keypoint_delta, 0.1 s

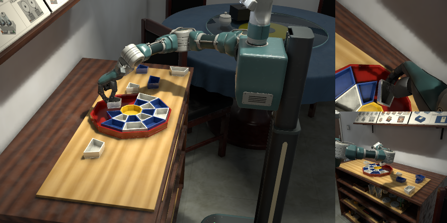R -219 850 1587, 2 100 -1, -99 2 16, 0, tips 14 39 124, 24 51 125, 6 54 124, -10 43 55, -22 42 51. Base. Camera 944, 1 49 87, 100 -3 0

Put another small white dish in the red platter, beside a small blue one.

R497506508506499486498500490t503520492i497490495m500493496r500499501l500500500 B500500500
